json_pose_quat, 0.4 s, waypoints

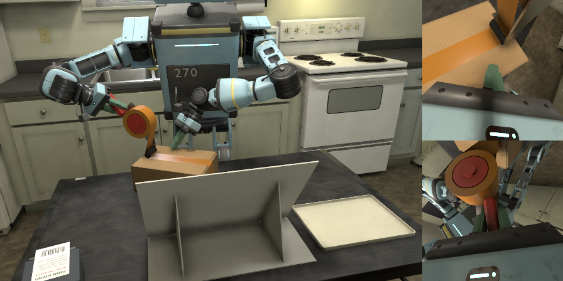R 345 -273 1022, -49 70 -52, -24 -68 -70, 22. L 343 -96 870, 31 -55 -77, -87 -48 0, 0. Base. Camera 1468 49 1362, -92 0 -39, 1 100 -3
{"right": {"position": [0.345, -0.273, 1.022], "rotation": [0.401, -0.871, 0.006, 0.284], "gripper": 0.022}, "left": {"position": [0.343, -0.096, 0.870], "rotation": [0.169, 0.811, -0.479, 0.290], "gripper": 0.000}, "base": [0.000, 0.000, 0.000]}

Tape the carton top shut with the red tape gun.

{"right": {"position": [0.329, -0.321, 1.013], "rotation": [0.421, -0.865, -0.005, 0.273], "gripper": 0.000}, "left": {"position": [0.343, -0.096, 0.861], "rotation": [0.166, 0.814, -0.479, 0.283]}}
